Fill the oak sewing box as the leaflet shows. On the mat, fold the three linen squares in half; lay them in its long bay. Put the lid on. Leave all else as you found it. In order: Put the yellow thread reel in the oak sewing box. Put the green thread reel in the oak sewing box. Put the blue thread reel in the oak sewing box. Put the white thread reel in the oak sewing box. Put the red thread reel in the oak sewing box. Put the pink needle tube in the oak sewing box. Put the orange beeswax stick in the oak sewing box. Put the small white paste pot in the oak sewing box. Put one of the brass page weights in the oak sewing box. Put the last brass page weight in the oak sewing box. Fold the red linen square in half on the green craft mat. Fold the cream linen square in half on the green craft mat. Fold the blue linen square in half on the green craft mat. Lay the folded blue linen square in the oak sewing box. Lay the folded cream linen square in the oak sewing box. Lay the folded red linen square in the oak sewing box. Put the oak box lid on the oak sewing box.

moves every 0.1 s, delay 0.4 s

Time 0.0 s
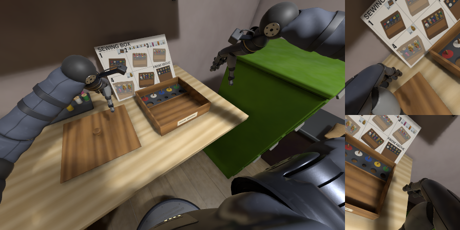C548 R549568366500600500461500592096t515488623i521606624m504606625r487607622l472604602e620528292 L432590352500600500539500408096t515512623i521394624m504394625r487393622l472396602e391573274 E477548

hold
E509499
E533498
E566496
E599494
E623493
E633492
E629492
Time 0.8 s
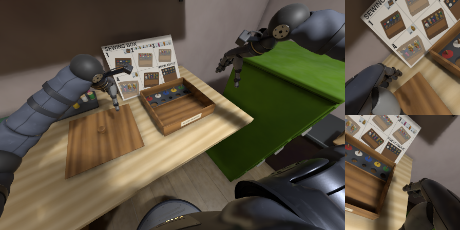C548 R559568362500600500468500595096t515488623i521606624m504606625r487607622l472604602e624528283 L441590357500600500532500405096t515512623i521394624m504394625r487393622l472396602e394573282 E481548

E610493
E578495
hold
hold
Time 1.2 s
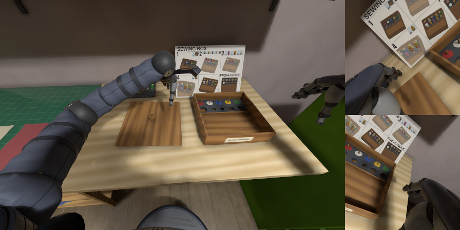C546 R620568307500600500525500597096t515488623i521606624m504606625r487607622l472604602e631529205 L518590368500600500475500403096t515512623i521394624m504394625r487393622l472396602e438573330 E514546

hold
hold
hold
hold
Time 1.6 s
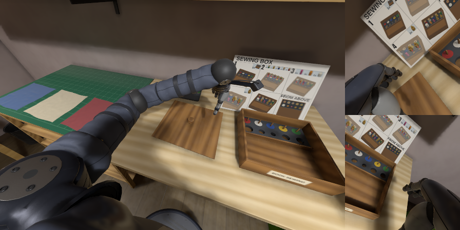C545 R636569273500600500549500587096t515488623i521606624m504606625r487607622l472604602e620529172 L553591358500600500451500413096t515512623i521394624m504394625r487393622l472396602e466574342 E529545

hold
E508500
E530497
E561494
E589491
E600490
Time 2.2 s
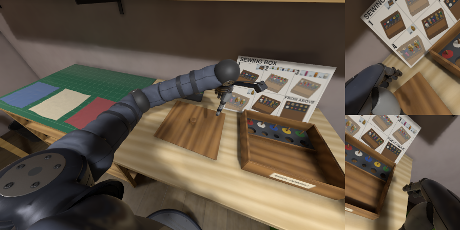C545 R636569272500600500550500586096t515488623i521606624m504606625r487607622l472604602e619529170 L555591357500600500450500413096t515512623i521394624m504394625r487393622l472396602e467574343 E530545

E589491
E560494
hold
hold
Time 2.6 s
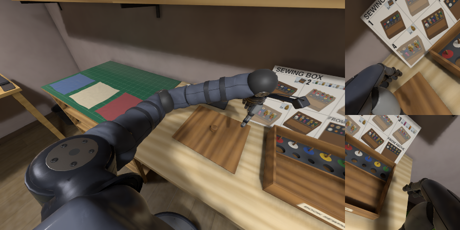C544 R642569234500600500571500571096t515488623i521606624m504606625r487607622l472604602e599530141 L585591338500600500429500429096t515512623i521394624m504394625r487393622l472396602e497574347 E545543

hold
hold
hold
hold
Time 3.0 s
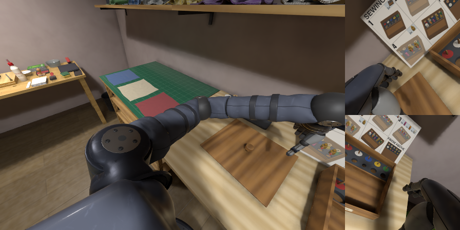C542 R638570197500600500587500550096t515488623i521606624m504606625r487607622l472604602e573530118 L610592312500600500414500450096t515512623i521394624m504394625r487393622l472396602e527575343 E560542

E498500
E486500
E462499
E431498
E399497
E372497
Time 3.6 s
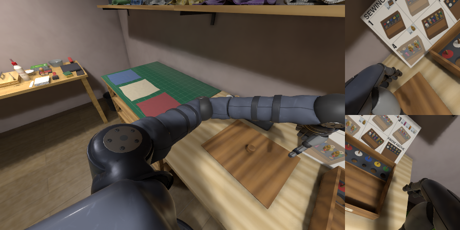C542 R638570197500600500587500550096t515488623i521606624m504606625r487607622l472604602e573530118 L610592312500600500413500450096t515512623i521394624m504394625r487393622l472396602e527575343 E560542

E354496
E346496
E349496
E364496
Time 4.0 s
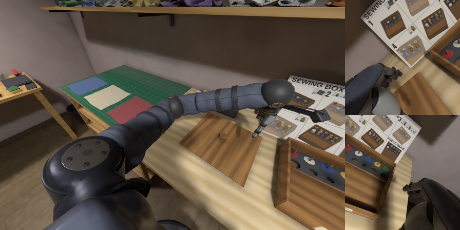C542 R640570251500600500562500578096t515488623i521606624m504606625r487607622l472604602e609530153 L572592347500600500438500422096t515512623i521394624m504394625r487393622l472396602e484575346 E538541

E388497
E420498
hold
hold
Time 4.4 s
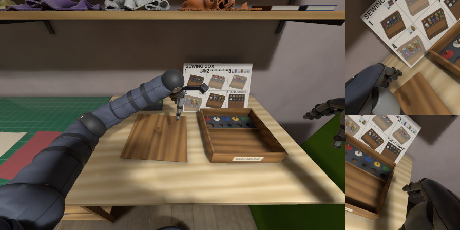C541 R607570324500600500510500600096t515488623i521606624m504606625r487607622l472604602e634531225 L497592368500600500490500400096t515512623i521394624m504394625r487393622l472396602e424575319 E505541

hold
hold
hold
hold
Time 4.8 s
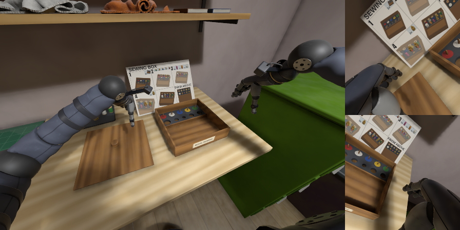C540 R570570355500600500476500597096t515488623i521606624m504606625r487607622l472604602e628531270 L451592360500600500524500403096t515512623i521394624m504394625r487393622l472396602e399575289 E486540

hold
E503504
E522524
E551555
E579584
E592598
E583589
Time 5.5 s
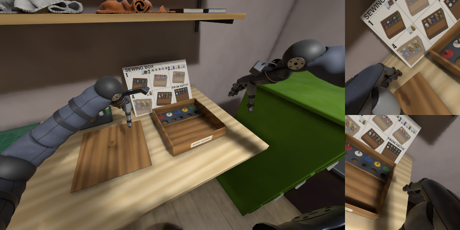C540 R568570356500600500475500597096t515488623i521606624m504606625r487607622l472604602e627531272 L450592359500600500525500403096t515512623i521394624m504394625r487393622l472396602e398575288 E485540

E556560
hold
hold
hold
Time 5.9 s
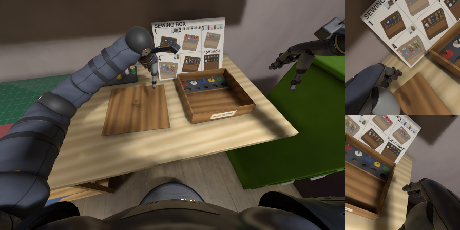C557 R599565337500600500501500600096t515488623i521606624m504606625r487607622l472604602e634526240 L485587371500600500499500400096t515512623i521394624m504394625r487393622l472396602e417570316 E501557

hold
hold
hold
L493500503
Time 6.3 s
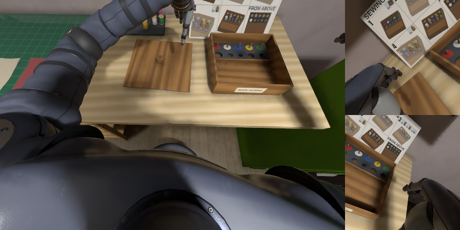C569 R616562319500600500520500598096t515488623i521606624m504606625r487607622l472604602e633523218 L511584374500600500480500402096t515512623i521394624m504394625r487393622l472396602e433567333 E512569

L486499506500501500500
L477499510500502500500
L470499514500503500500
L462498517500503500500
L458498519500503500500
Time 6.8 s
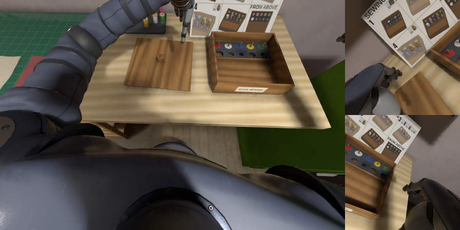C569 R616562319500600500520500598096t515488623i521606624m504606625r487607622l472604602e632523218 L510584375500600500480500402096t515512623i521394624m504394625r487393622l472396602e433567333 E512569

L456498520500503500500
L456498520500503500500
L456498520500504500500e471495489
L456499520500504500500e472494488
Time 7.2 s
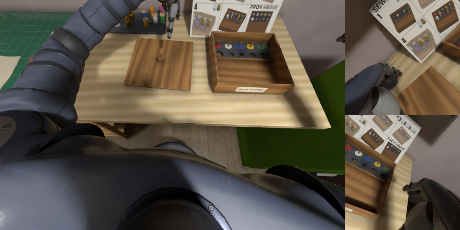C569 R616562319500600500520500598096t515488623i521606624m504606625r487607622l472604602e632523218 L496583381500600500476500403096t515512623i521394624m504394625r487393622l472396602e423567331 E512569

L456498520500503500500
L457498520500503500500
L457498520500503500500
L456498520500503500500
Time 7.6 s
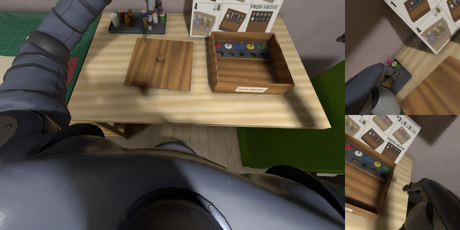C569 R616562319500600500520500598096t515488623i521606624m504606625r487607622l472604602e632523218 L477583390500600500470500404096t515512623i521394624m504394625r487393622l472396602e410566326 E512569

L456498519500503500500
L456498519501503500500
L457498520501503500500
L457498520500504500500
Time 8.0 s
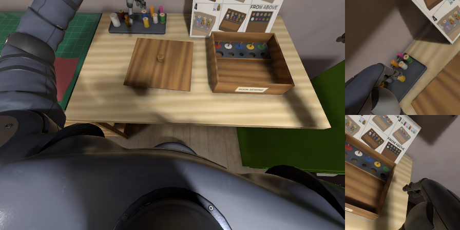C569 R616562319500600500520500598096t515488623i521606624m504606625r487607622l472604602e632523218 L456582399500600500465500406096t515512623i521394624m504394625r487393622l472396602e399564321 E512569

L457498520500504500500
L457498520500503500500
L461498517500503500500
L467498515
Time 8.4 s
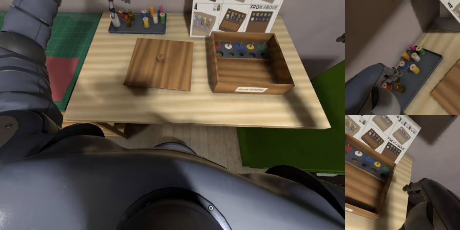C569 R616562319500600500520500598096t515488623i521606624m504606625r487607622l472604602e633523218 L440581407500600500461500408096t515512623i521394624m504394625r487393622l472396602e397563319 E512569

L475499511501502501500
L483499508
L491499504
hold
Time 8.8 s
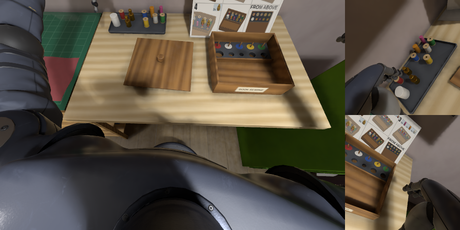C569 R616562319500600500520500598096t515488623i521606624m504606625r487607622l472604602e633523218 L422580415501600499456500410096t515512623i521394624m504394625r487393622l472396602e398559320 E512569

hold
hold
E501498
E506481
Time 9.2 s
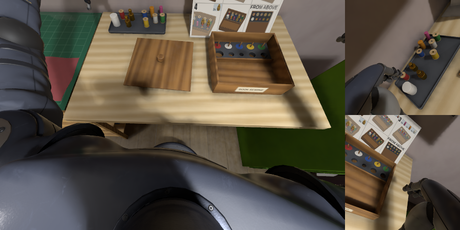C569 R616562319500600500520500598096t515488623i521606624m504606625r487607622l472604602e633523218 L416580417500600500455500411096t515512623i521394624m504394625r487393622l472396602e400557322 E512569

E515452
E523423
E528408
E525415
E517441
L500500500
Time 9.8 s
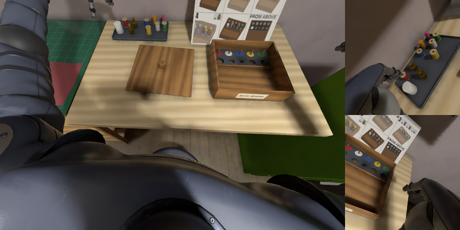C563 R619564313500600500524500597096t515488623i521606624m504606625r487607622l472604602e632524211 L422582419500600500452500412096t515512623i521394624m504394625r487393622l472396602e403558324 E514562

hold
hold
hold
hold
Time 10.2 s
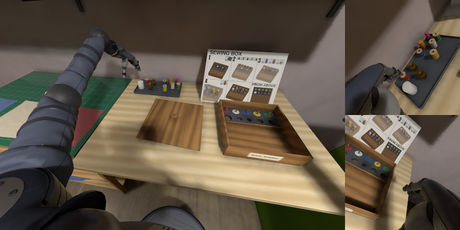C544 R627569295500600500534500594096t515488623i521606624m504606625r487607622l472604602e628530193 L442587421500600500443500418096t515512623i521394624m504394625r487393622l472396602e413564329 E520543

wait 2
R499500501 L498500499 B500500499
R498500500 L496500498 B501500497
R497500500500499500500 L495500497 B502500494
R497500500 L494500496500499500500 B504500491
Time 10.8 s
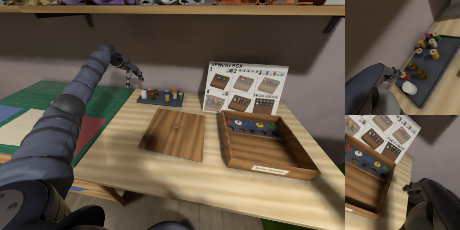C542 R627570294500600500534500594096t515488623i521606624m504606625r487607622l472604602e628530192 L443588421500600500442500418096t515512623i521394624m504394625r487393622l472396602e414564330 E520542

R497500501500499500500 L492500494 B505500489
R495500502500499500500 L488500492500498500500 B505500487
R492500503500498500500 L484500491e482500489 B505500486
R490499504500497500500 L480499489500498500500 B506500484
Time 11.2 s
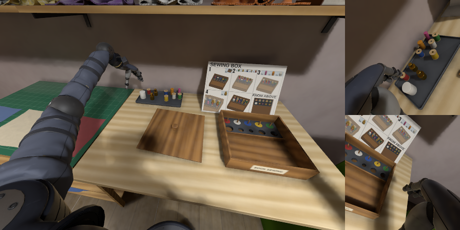C542 R626570294500600500534500594096t515488623i521606624m504606625r487607622l472604602e628530192 L442588420500600500443500418096t515512623i521394624m504394625r487393622l472396602e412565329 E520542

R489499505500497500500 L478499487500497500500 B508500482
R489500507500497500500 L477500486499497500500 B508500480
R489501508500497500500 L475501485499497500500 B508500479
R487500507500496500500 L472500483500496500500 B509500478
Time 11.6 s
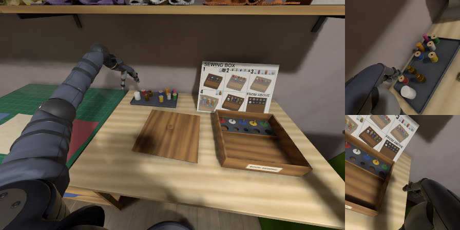C542 R624570295500600500532500595096t515488623i521606624m504606625r487607622l472604602e628529193 L436588417500600500445500417096t515512623i521394624m504394625r487393622l472396602e406566325 E520542

R485499507500496500500 L469499481500496499500 B510500477
R484500509500496500500 L468500480500496499500 B510500476
R484500510500496500500 L469501480500496500500 B509500476
R484500510501495501500 L468500479500495500500 B509500476
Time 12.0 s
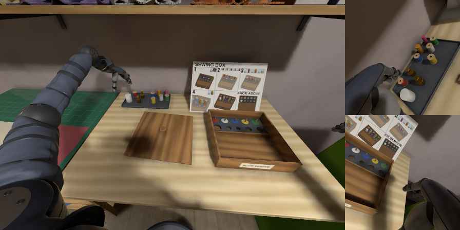C542 R618570299500600499526500597096t515488623i521606624m504606625r487607622l472604602e626523196 L424588410500600500450500414096t515512623i521394624m504394625r487393622l472396602e395566317 E520542

R483500509501495501500 L467499477499495500500 B510500476
R482500509500496500500 L468499476499496500500 B510500476
R483500510500496500500 L469500477500496500500 B509500477
R483500510500495500500 L469501477500495500500 B508500478
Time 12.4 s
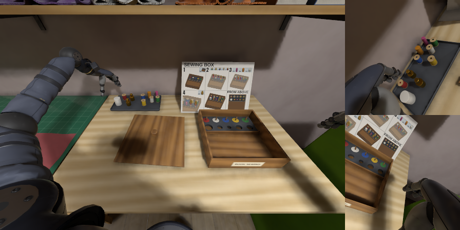C542 R612569302501600499521501598096t515488623i521606624m504606625r487607622l472604602e625519200 L412588402500600501454501411096t515512623i521394624m504394625r487393622l472396602e386566308 E520542

R483499508500495500500 L470499476500495500500 B508500479
R484499508500496500500 L472499477500496500500 B508500480
R485500509501496500500 L474500479500496500500 B508500482
R486501509501496501500 L476500480499496499500 B507500484
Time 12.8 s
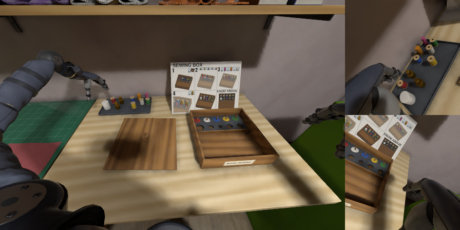C542 R604570307500600499513500599096t515488623i521606624m504606625r487607622l472604602e623513206 L397588391500600500462500408096t515512623i521394624m504394625r487393622l472396602e375559293 E520542

R487500507500497501500 L477500481499497499500e494484478 B506500486
R488499506500497500500 L479499482500497500500e495489479 B505500488
R489500505500497500500 L482499485500497500500e497488483 B504500490
R491500505500497500500 L486500487500497500500e498489486 B503500493
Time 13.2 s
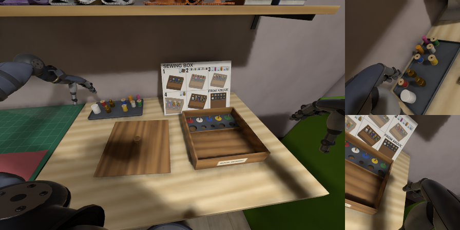C542 R598570310501600500508500600096t515488623i521606624m504606625r487607622l472604602e622510210 L386588383500600500467500406096t515512623i521394624m504394625r487393622l472396602e370551283 E520542

R493500505500498500500 L489500490e499491489 B502500495
R494500505 L491500492500499500500
R495499504500499500500 L493500494500499500500
R497499503 L495500496500499500500
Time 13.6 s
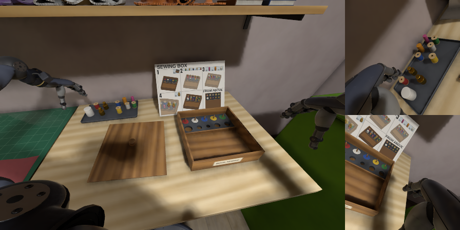C542 R592570313500600500502500600096t515488623i521606624m504606625r487607622l472604602e620507215 L377588375500600500472500404096t515512623i521394624m504394625r487393622l472396602e368543274 E520542

R498500502500499500500 L496500497500499500500
hold
hold
hold
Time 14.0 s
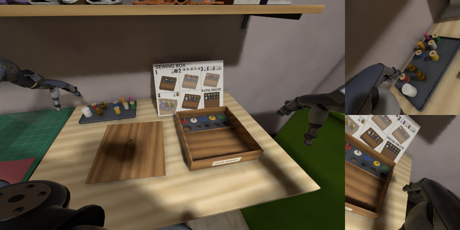C542 R590569315500600499501501600096t515488623i521606624m504606625r487607622l472604602e619506217 L375587373500600500473500404096t515512623i521394624m504394625r487393622l472396602e368541271 E520542

L500500500m500501500
Li498500500m500515500r500508501l500502501
Li496500500m500547485r500538496l502520507
Li495500500m501555465r502563471l505551498
Lm502542453r502554450l507562471
Li498500500m502518464r502526452l505541452
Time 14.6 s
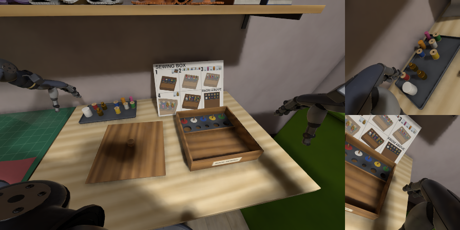C542 R590569316500600500500500600096t515488623i521606624m504606625r487607622l472604602e619506218 L374588372500600500474500404096t515512623i521394624m504394625r487393622l472396602e368541270 E520542

Lm501505483r501505473l502515463
Lm501501495
Ll500499495
L502500501t500492501i500508501m500500499r500499498
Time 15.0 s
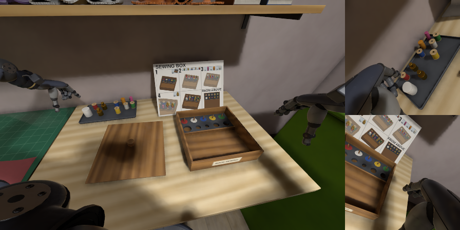C542 R590569316500600500500500600096t515488623i521606624m504606625r487607622l472604602e619506218 L374588372500600500474500404074t515512623i516395624m505452592r489456594l477448600e368541271 E520542

L505501503500499500500t500488501i500511501
L510503506500498500500t500487501i500513501
L515504510500497500500t500487500i500513500
L519505513500496500500t500487500i500514500
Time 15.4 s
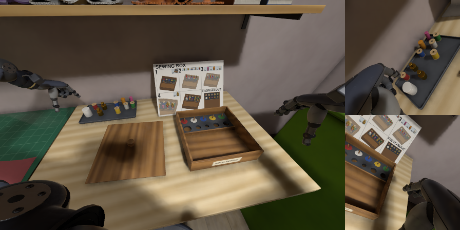C542 R590569316500600500500500600096t515488623i521606624m504606625r487607622l472604602e619506218 L374588372500600500474500404072t515512623i515395624m506456575r490461567l478462562e368541271 E520542

L522507514500495500500t500487500i500513500
L523507515500495500500t500495500i500504500l501500499
L524507516500496500500t501487499i501512499m500500498r500500498l501500498
L524507516500496500500t500497500i500502500m499500500r500501500l501500500
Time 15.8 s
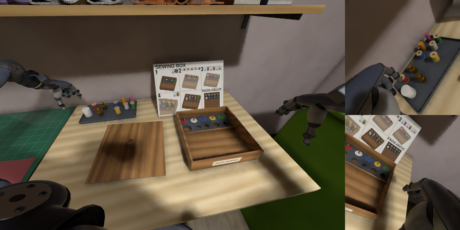C542 R590569316500600500500500600096t515488623i521606624m504606625r487607622l472604602e619506218 L378589375500600500476500403050t515498624i515410625m506456574r490459566l478461560e368542273 E520542

L524507516500495500500t499501500m500500501r500500501
L524507516501495500500t499503500m500500501r500500501l500500501
L524507516501495501500t500501500
L524507515500495501500
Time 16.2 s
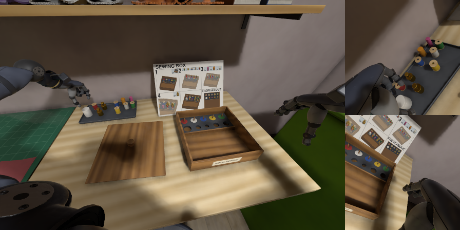C542 R590569316500600500500500600096t515488623i521606624m504606625r487607622l472604602e619506218 L389592382500600500484500401027t516483624i516425625m506456573r490460565l479461559e370548281 E520542

L524507516500495500500
L524508515500495500500
L523509515500495500500
L520512513500497500500
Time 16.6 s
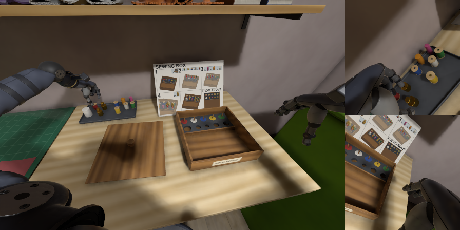C542 R590569316500600500500500600096t515488623i521606624m504606625r487607622l472604602e619506218 L398595388500600500490500400030t515484624i516423625m506456574r490460566l479461560e372555288 E520542

L515517510500498500500
L511520507
L508522505
L505519504
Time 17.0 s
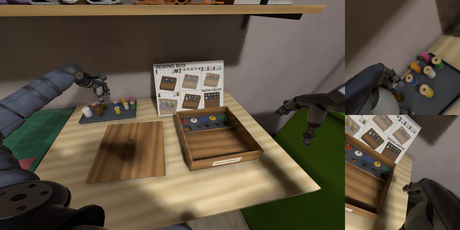C542 R590569315500600500500500600096t515488623i521606624m504606625r487607622l472604602e619506218 L408598395500600500498500400029t515484624i516423625m506456574r490460566l479461560e377564297 E520542

L503514502
L501508501
hold
L500501500
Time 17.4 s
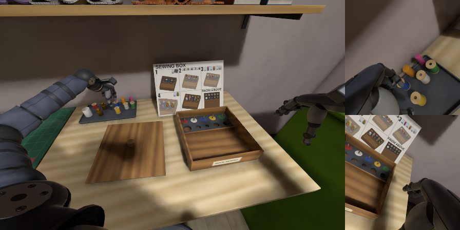C542 R590569315500600500500500600096t515488623i521606624m504606625r487607622l472604602e619506218 L413606398500600500500500400029t515484624i516423625m506456574r490460566l479461560e380569301 E520542

L500500500
hold
L500501500
L500503500
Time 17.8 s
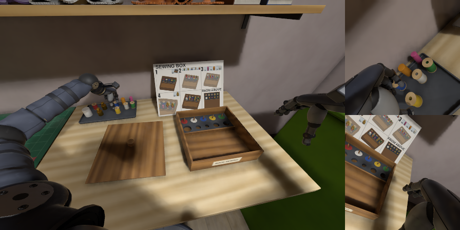C542 R590569316500600500500500600096t515488623i521606624m504606625r487607622l472604602e619506218 L414610399500600500500500400029t515484624i516423625m506456574r490460566l479461560e381570301 E520542

L500507500
L500510500
L500511500
L500511500
L500510500
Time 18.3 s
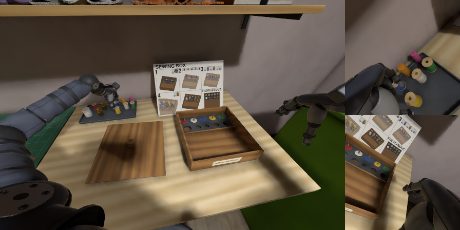C542 R590569316500600500500500600096t515488623i521606624m504606625r487607622l472604602e619506218 L414611399500600500500500400029t515484624i516423625m506456574r490460566l479461560e381570302 E520542

L500508500
L500505499
hold
L500500500
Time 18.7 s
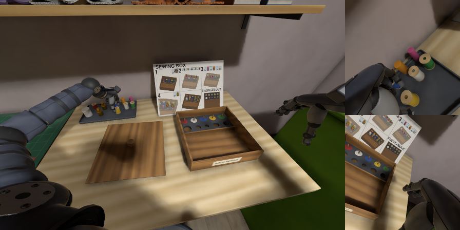C542 R590569315500600500500500600096t515488623i521606624m504606625r487607622l472604602e619506218 L414616399500600500500500400029t515484624i516423625m506456574r490460566l479461560e381571301 E520542

hold
Lt500495500i500504500
hold
Lt500495500i500504500
Lt500496500i500504500
Lt500496500i500504500
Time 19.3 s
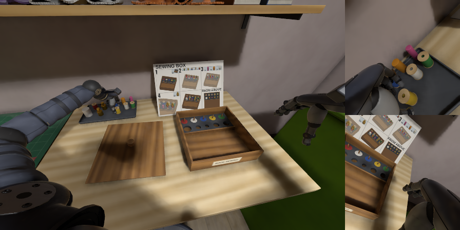C542 R590569316500600500500500600096t515488623i521606624m504606625r487607622l472604602e619506218 L414618399500600500500500400029t515484624i516423625m506456574r490460566l479461560e381572301 E520542

Li499504500
Lt499496500i499504500
Lt500496500i500504500
Lt500496500i500505500
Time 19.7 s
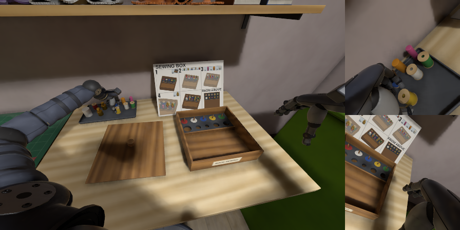C542 R590569316500600500500500600096t515488623i521606624m504606625r487607622l472604602e619506218 L414618399500600500500500400022t515479624i516428625m506457574r490460566l479461560e381572301 E520542

Lt500496500i500505500
Lt500497499i500503499l500500499
Lt501493498i501507498m500500498r500500498l500500498
Lt501489497i502511497m500500497r500500497l501500497
